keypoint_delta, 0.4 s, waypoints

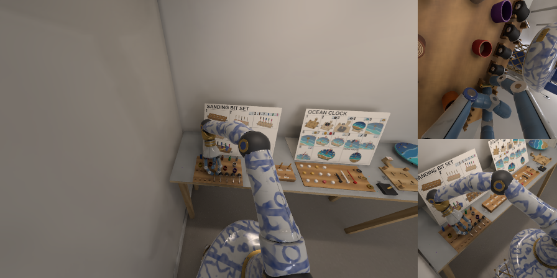R 32 669 391, 15 79 -60, -22 -56 -80, 21, tips 0 28 103, 11 7 147, -12 7 146. Base. Camera 1541, 0 72 69, 100 0 0

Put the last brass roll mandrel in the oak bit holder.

R500500500496490485504510515t500500498i494496499m506497500 B500500500
